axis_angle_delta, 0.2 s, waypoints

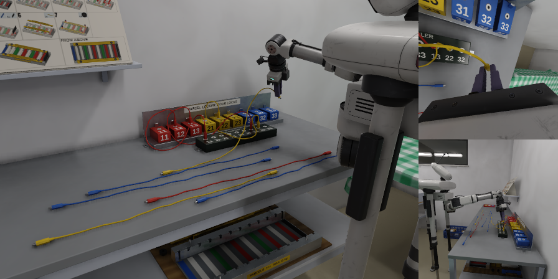R 822 -258 186, 22 -34 -92, 39 -83 40, 11. Base. Camera -209 723 511, 79 -49 -36, -52 -85 0

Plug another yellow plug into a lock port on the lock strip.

position: 4.6 4.1 0.3; rotation: 0.43 -0.64 -0.63 18.3; gripper: 0.0
base: 0.0 0.0 0.0
